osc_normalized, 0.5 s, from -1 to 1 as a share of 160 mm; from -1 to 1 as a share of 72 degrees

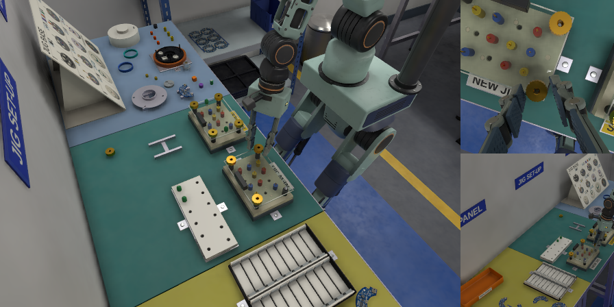R 359 54 86, 17 10 -98, 53 -85 0, 37. Base. Camera 724 527 756, -32 -56 -77, -87 49 0

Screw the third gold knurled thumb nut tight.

[-0.001, 0.009, 0.002, -0.059, 0.035, 0.718, 0.47, 0.000, 0.000, 0.000]
